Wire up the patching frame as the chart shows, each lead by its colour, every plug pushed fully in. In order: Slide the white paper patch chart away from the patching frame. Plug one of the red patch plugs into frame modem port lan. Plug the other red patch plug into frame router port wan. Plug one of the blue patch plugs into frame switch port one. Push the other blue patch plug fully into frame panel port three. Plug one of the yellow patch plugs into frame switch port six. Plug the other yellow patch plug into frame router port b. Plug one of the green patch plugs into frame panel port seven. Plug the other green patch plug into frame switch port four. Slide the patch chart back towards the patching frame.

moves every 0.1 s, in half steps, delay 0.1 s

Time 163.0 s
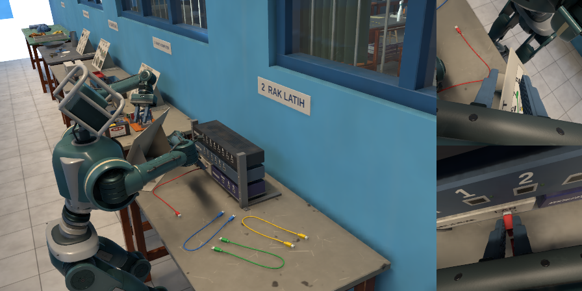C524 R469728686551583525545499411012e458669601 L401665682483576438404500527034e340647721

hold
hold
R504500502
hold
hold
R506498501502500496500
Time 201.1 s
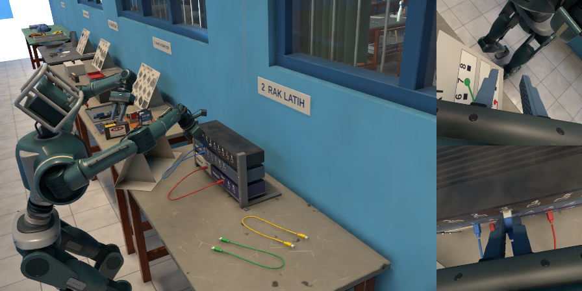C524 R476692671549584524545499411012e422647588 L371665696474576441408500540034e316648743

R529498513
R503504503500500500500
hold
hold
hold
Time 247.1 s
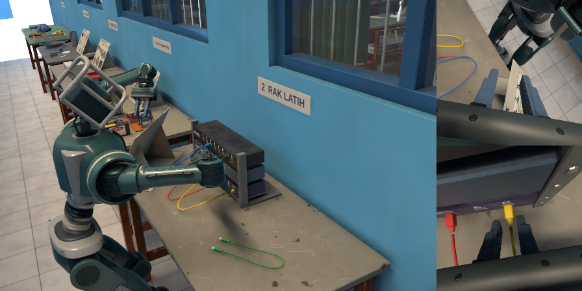C524 R495725625544585528554499416023e484658538 L404656679484576437403500525034e341639716

R483484440503440499500e475488385
R493496434503440499503e465492386
R499502430503440499500
R503506432501442498500
R504504435501444498500
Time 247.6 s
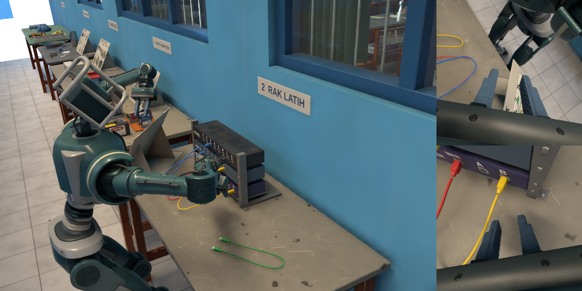C524 R491722609525584548590499456026e476657510 L404657679484576437403500525034e341639716

R504506435501444498500
R504506435503444499500
R502506434502444501500
R501506431502442501500
R501506427503438499500
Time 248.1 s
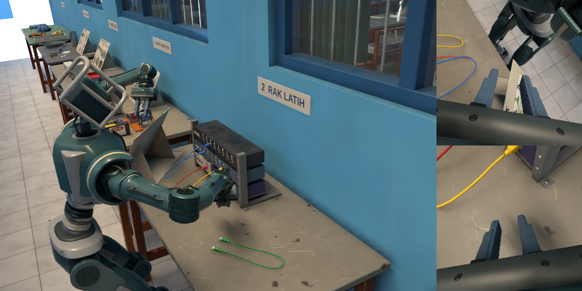C524 R492724591499583556600499504026e465660493 L404656679484576437403500525034e341639716

R502506425503438499500
R502506425500440500500
R502510425500438500500
R503516428502438501500e510498507
R501528436502440501500e520498519
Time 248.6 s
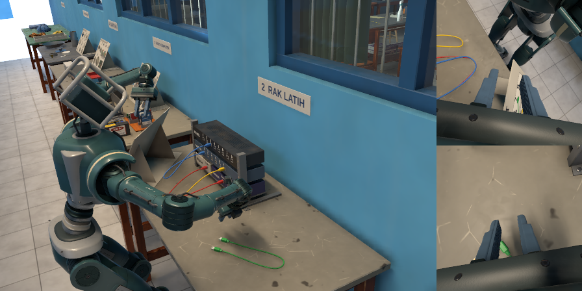C524 R492725571469582548583499556026e462662490 L404656679484576437403500525034e341639716

R500534451500446500500e523502525
R498532472500460500500e523506525
R500524487500472500500e518504522
R500512496
R500504500498496499500
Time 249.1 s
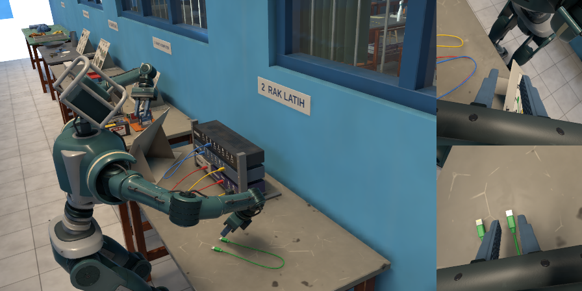C524 R492732560451581531552498585026e466663495 L404656679484576437403500525034e341639716

hold
hold
R507516499
R512534499
R506542501
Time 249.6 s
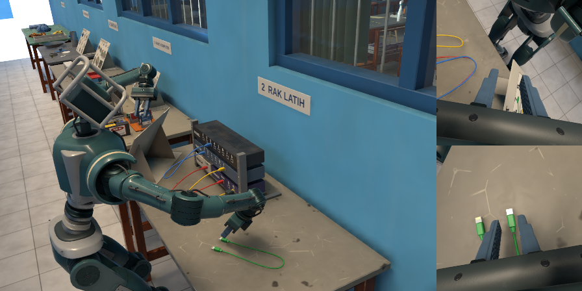C524 R492734560451582530551499586026e467663496 L403656679484576437403500525034e341639716

R499538502
R496526503
R499516502
R499508502
hold
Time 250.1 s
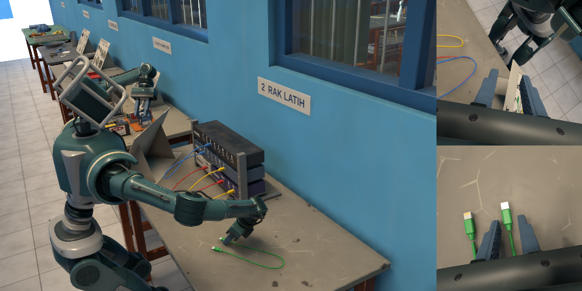C524 R493742560451582530551499586026e469665499 L403656679484576437403500525034e341639716

hold
R496506503
R493506505
hold
R493508505
R494510504
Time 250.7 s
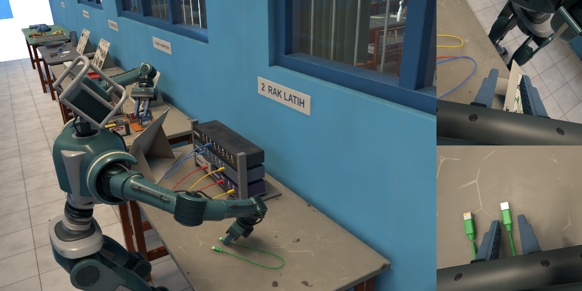C524 R493742560451582529551499586027e469665498 L404656679484576437403500525034e341639716

R494512504502500501473
hold
hold
hold
R496512507
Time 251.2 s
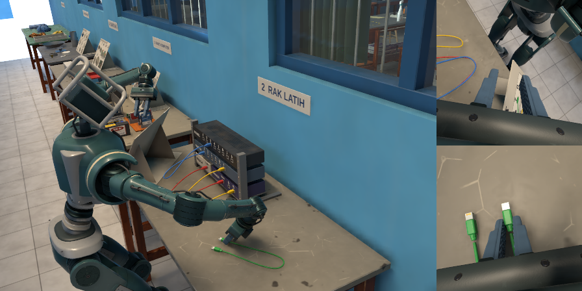C524 R492742560451582529550499586012e469665498 L403656679484576437403500525034e341639716

hold
hold
R495498511502512501500
R489480517502524501500
R478454531500538500500
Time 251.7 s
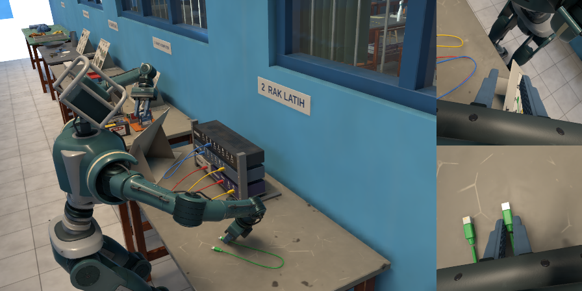C524 R492741562452582533555499583012e469665498 L404657679484576437403500525034e341639716

R468434547500552500500
R457432559502558501500
R453436564502558501500
R454438569501560503500
R460438572501560503500
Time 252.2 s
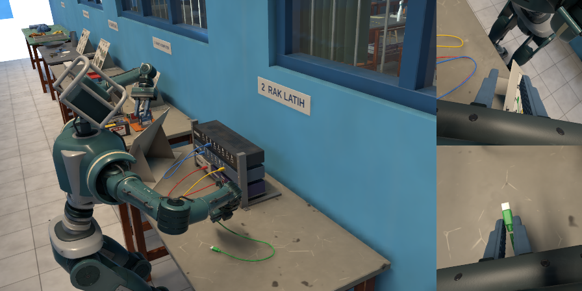C524 R482725576473582551588498548012e458663487 L404656679484576437403500525034e341639716

R468440573501560503500
R475440572501558503500e513484513
R480438575502558501500e530476529
R486440573502558501500e543466544
R490442573501558503500
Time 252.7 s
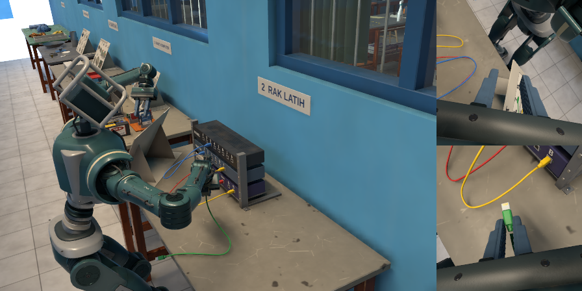C524 R475709595503581559600499496012e460659488 L404656679484576437403500525034e341639716

R496442574501558503500
R501444579502560501500
R506450581502560501500
R519462588502560501500
R532480588502560501500e531452640
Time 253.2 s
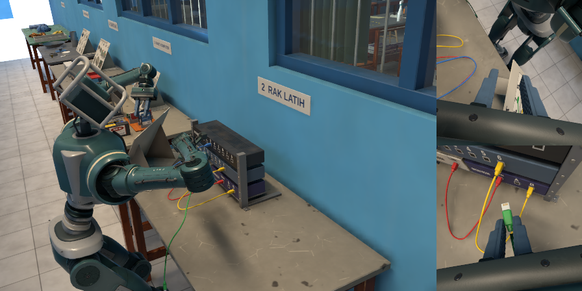C524 R475694617533580550584500446012e475646513 L404656679484576438403500525034e342639716

R548494578502560501500
R559498561502558501500
R552502539502546501500
R538502521500532500500
R524500510500516500500
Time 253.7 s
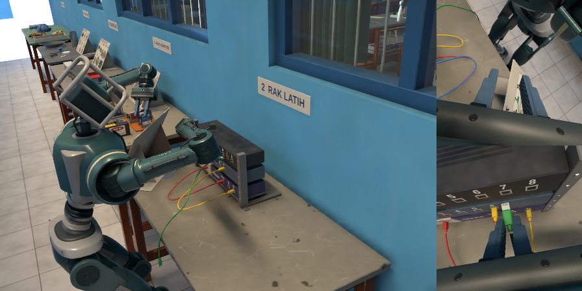C524 R488692633552580530549501413012e480639544 L404656679484576437403500525034e341639716

R513500504500506500500
hold
hold
hold
hold
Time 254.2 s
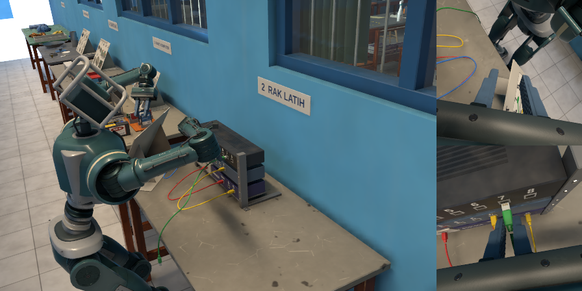C524 R490692634553580527544501410012e480639547 L404656679484576437403500525034e341639716

hold
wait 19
R501500503
R501500503498498499500
R501500503
R504502502
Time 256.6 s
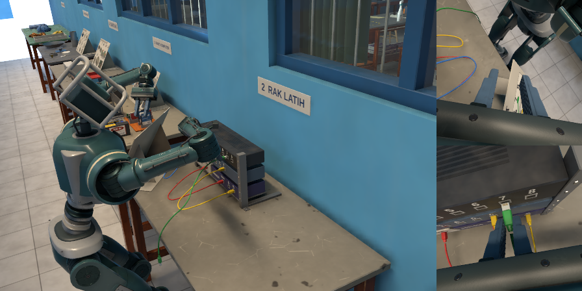C524 R491692634553580527545500411012e480639547 L404656679484576437403500525034e341639716

R507502504
R509502504
R509502504
R513500506
R514498507
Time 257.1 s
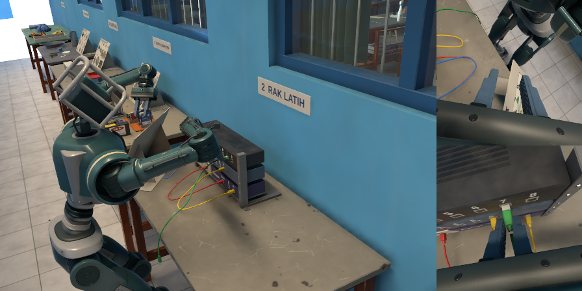C524 R492693635553580527545500411012e480639548 L403656679484576437403500525034e341639716

R516498508
R518500509e498496504
R520500510
R523500512
R520500510
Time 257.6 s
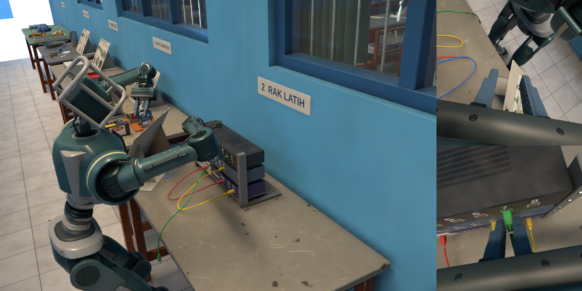C524 R494693636553581526545499411012e480639548 L403656679484576437403500525034e341639716

R525500512
R529500514
R504504502500500500500
hold
hold
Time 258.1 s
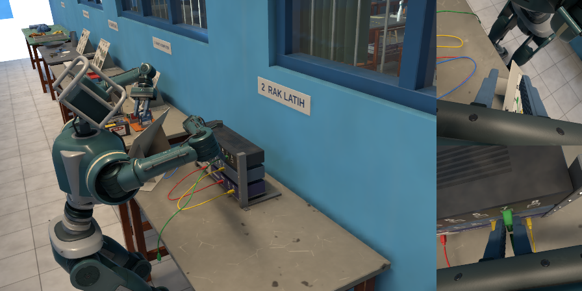C524 R494693636552582525545499411012e480639549 L403656679484576437403500525034e341639716

hold
hold
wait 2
R502500501
hold
hold
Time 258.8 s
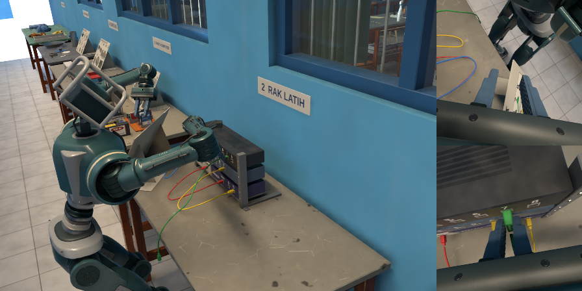C524 R494693636552582526545499411012e480639549 L404656679484576437403500525034e341639716

hold
R500500500
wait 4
R500500500500500500511
hold
hold
hold
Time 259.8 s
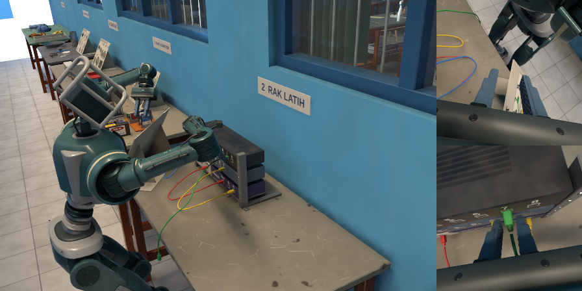C524 R494693636552582526545499411023e480639549 L404656679484576437403500525034e341639716

R498498499
R491492496
R486486493500496500500
R483484494499486502500
R474484489500470504503
R459484479499454506500
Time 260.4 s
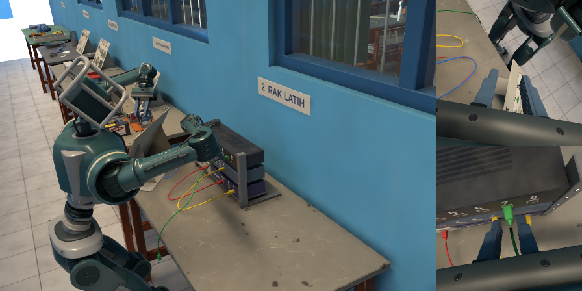C524 R491690635550582528549499413023e480638546 L404656679484576437403500525034e341639716

R449488468498444508500
R445498462498438508500e495516420
R445510457498436508500e493522420
R447518454496438507500
R448524452494438508503
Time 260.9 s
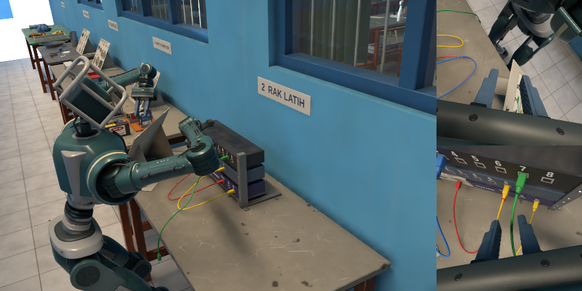C524 R478689626526585546585502448026e479642527 L404656679484576437403500525034e341639716

R449524450495438506500
R447520449495436506500
R446516446493436505500
R447516449492438503500
R448522452492438503500e494514481
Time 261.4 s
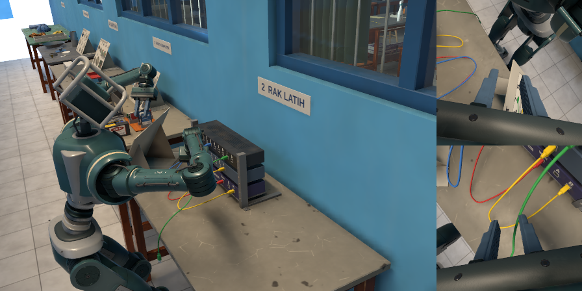C524 R464694613493588547600507503029e476650513 L404656679484576437403500525034e341639716

R452530454492436503500e497514492
R456540458491436500503e503512499
R458548459491436500500
R461552462492438498500
R464552464492438498500
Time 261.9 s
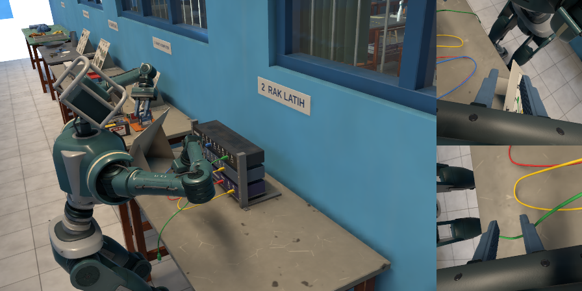C524 R451703601469591528582510557032e476654511 L404656679484576437403500525034e341639716

R467554463493438496500
R469556464493438496503
R470556465493436496500e514516538
R474556467494436495500e514516538
R476560468496436494500e513518540
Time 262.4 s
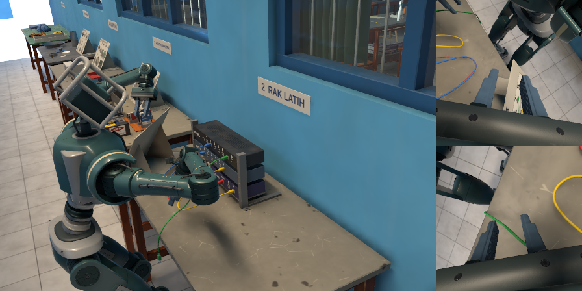C524 R442718592463593502538514591035e479660518 L404656679484576437403500525034e341639716

R480558472496438494500e511520541
R485554477496440494500e512520544
R489546481496448494500e509520540
R493532487498462495500e505512534
R496518494500478496500
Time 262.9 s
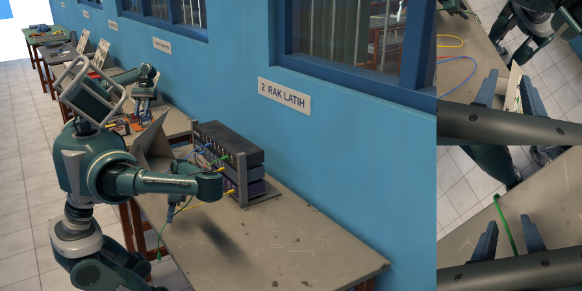C524 R437733585473594479485517597035e482665529 L404656679484576437403500525034e341639716

R499506497
R500500500500498500500
hold
hold
R500500500500500500465
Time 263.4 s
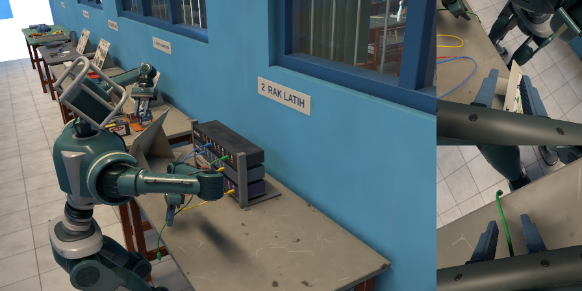C524 R437735584477595477475518595035e483666532 L404656679484576437403500525034e342639716

hold
hold
hold
hold
hold
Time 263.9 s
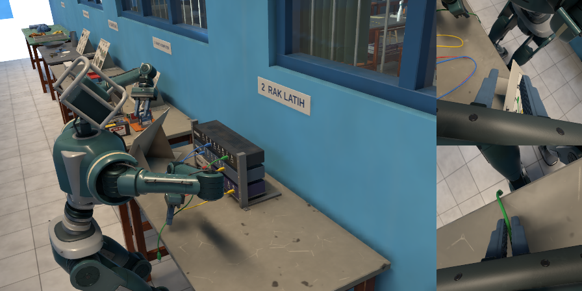C524 R437735584477595477475518595005e483666532 L404656679484576437403500525034e342639716

hold
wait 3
R503492499
R503482499502498501500
R507464499504496502500
R514450498504496502500
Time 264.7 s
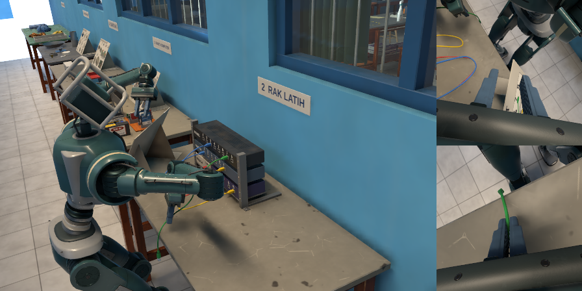C524 R437733584477595477474517595004e483665531 L404656679484576437403500525034e342639716

R522438496502496501500
R531434495502494501500
R546442494501494503500
R559456489501494503500e488476465
R569476487504494502500
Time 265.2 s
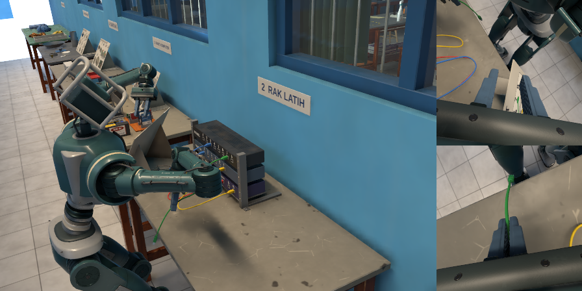C524 R444718583477595479470514594004e481658524 L403656679484576437403500525034e342639716

R574494486504494502500
R577508485502494501500
R577516485502494501500
R572524485502494501500
R570532486504494502500
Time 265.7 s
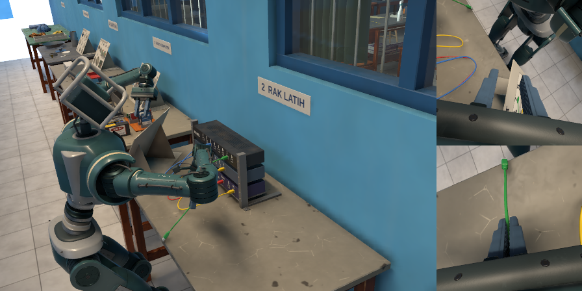C524 R464716578476595480464511593004e478658515 L404656679484576437403500525034e342639716

R568538485504494502500
R564544487502494501500e500512496
R560548487502494501500e501510503
R557552488504494502500e502512505
R552548490504496502500
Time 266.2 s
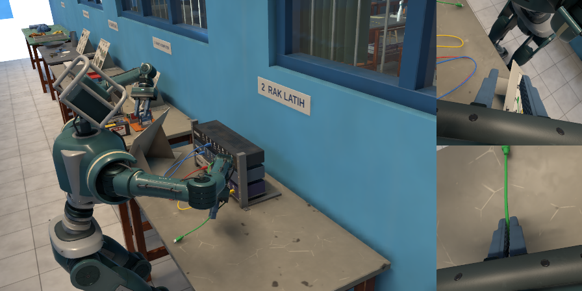C524 R481727574475595481459508591004e478661513 L404656679484576437403500525034e341639716

R545538491502496501500
R533528492503496499500
R519516494
R508508497
R503502499500500500500
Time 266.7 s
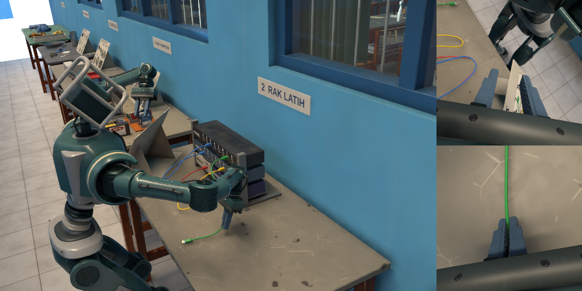C524 R492736572474595482456505590004e478665515 L404656679484576437403500525034e342639716

R500500500
hold
R500500500500500500510
R500506500
R500510500500500500522
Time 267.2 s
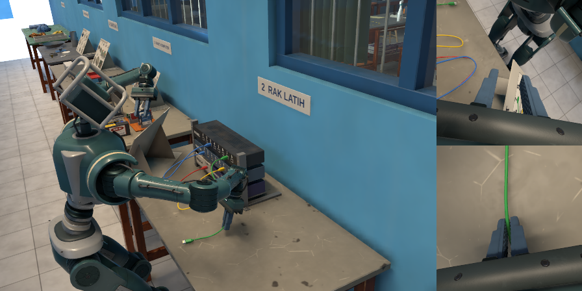C524 R492736572474595482456505589011e478665515 L404656679484576437403500525034e342639716

hold
R500498500
R492480498498502504500
R479466492498508508500
R452464485497514514500
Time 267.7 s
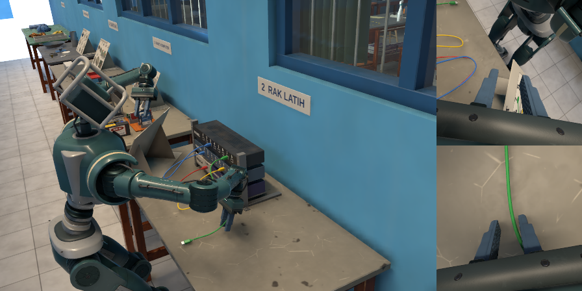C524 R491735571473594482457505590028e478665515 L404656679484576437403500525034e342639716

R425470476495518520500
R407480471494520521500e480498459
R401492471496520522500e476500454
R403498474497520523500e475506456
R417504479498518521500e477508462
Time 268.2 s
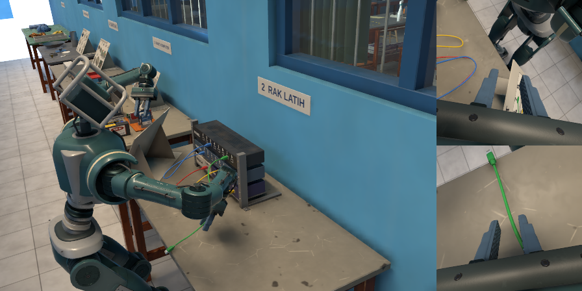C524 R469729565454587485472502596028e473664505 L404656679484576437403500525034e341639716

R443512485498514517500e485508477
R472518493499510511500
R492512498
R498506499
hold
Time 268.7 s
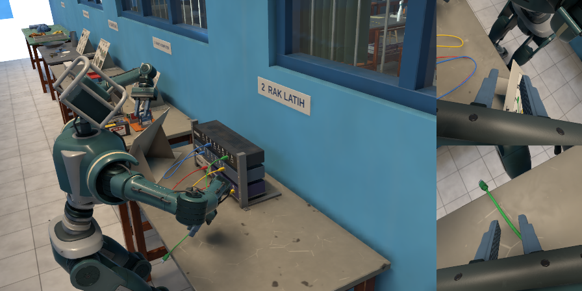C524 R459732563444582489481500598028e470666500 L404656679484576437403500525034e341639716

hold
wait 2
R500496500 L500496500
R500484500e500482500 L500484500e500484500
R500466500e500466500 L500466500e500466500
R500452500e500456500 L500454500e500456500
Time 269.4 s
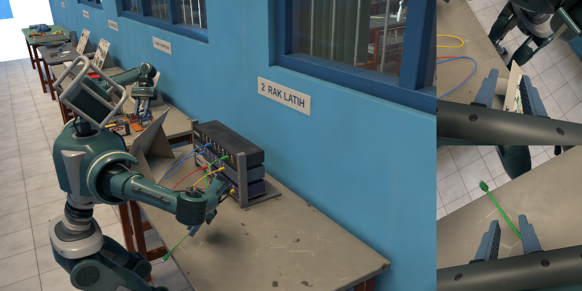C524 R459731563444582489481500598028e470665499 L404655679484576437403500525034e342638716

R498448499e498456499 L500450500e503454499
R500452500e500456500 L500452500e500456500
R500454500e500456500 L500452500e500456500
R500458500e502458501 L500458500e500458500
R500462500e502460501 L500464500e500460500
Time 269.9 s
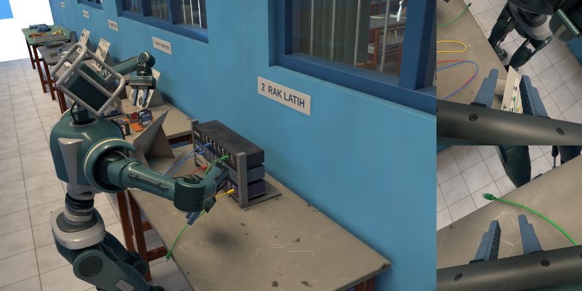C524 R459718563444582489481500598028e470653499 L404642679484576437403500525034e342626716

R500474500e503464504 L500474500e497466501
Le497480501
hold
hold
hold
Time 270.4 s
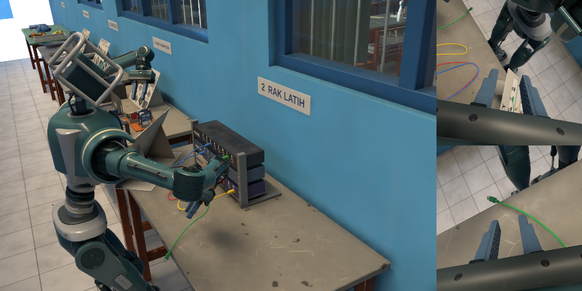C524 R459712563444582489481500598028e470646500 L404637679484576437403500525034e341619716

hold
B499501500
B492506500
B480514500
B468522500
